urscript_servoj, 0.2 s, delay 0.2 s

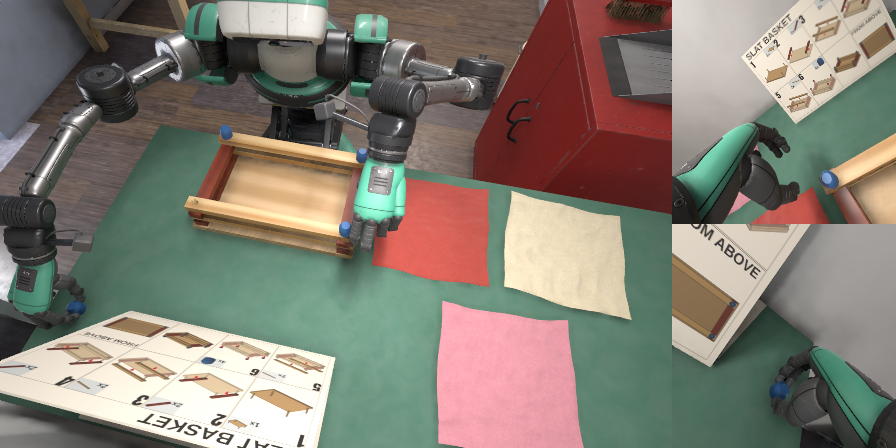R joints 128 32 -96 42 84 -64 19, 817 -330 820, -2 -1 -100, 99 -14 -2, 19, tips 15 29 124, 24 63 126, 6 63 125, -10 40 59, -21 40 53. L joints 142 50 -84 88 85 -85 34, 657 222 971, 1 0 -100, -100 9 -1, 44, tips 15 -18 124, 24 -76 125, 6 -76 125, -10 -41 66, -22 -39 60. Torso joints 42. Base. Camera 952 198 1511, -48 -4 -88, -10 99 1
servoj([2.2295, 0.5656, -1.6688, 0.7292, 1.4736, -1.1160, 0.3339]) # right
rq_move(205) # right
set_thumb([0.015, 0.029, 0.124]) # right
set_index([0.024, 0.063, 0.126]) # right
set_middle([0.006, 0.063, 0.125]) # right
set_ring([-0.010, 0.040, 0.059]) # right
set_little([-0.021, 0.040, 0.053]) # right
servoj([2.4811, 0.8718, -1.4701, 1.5432, 1.4890, -1.4848, 0.5927]) # left
rq_move(139) # left
set_thumb([0.015, -0.018, 0.124]) # left
set_index([0.024, -0.076, 0.125]) # left
set_middle([0.006, -0.076, 0.125]) # left
set_ring([-0.010, -0.041, 0.066]) # left
set_little([-0.022, -0.039, 0.060]) # left
set_torso([0.042])
set_base([0.000, 0.000, 0.0000])

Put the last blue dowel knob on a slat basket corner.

servoj([2.2483, 0.5612, -1.6598, 0.7247, 1.4719, -1.1406, 0.3295]) # right
rq_move(244) # right
set_thumb([0.015, 0.039, 0.121]) # right
set_index([0.023, 0.057, 0.124]) # right
set_middle([0.006, 0.059, 0.123]) # right
set_ring([-0.010, 0.040, 0.057]) # right
set_little([-0.021, 0.041, 0.052]) # right
rq_move(138) # left
set_thumb([0.015, -0.017, 0.124]) # left
set_ring([-0.010, -0.040, 0.065]) # left
set_little([-0.021, -0.039, 0.060]) # left
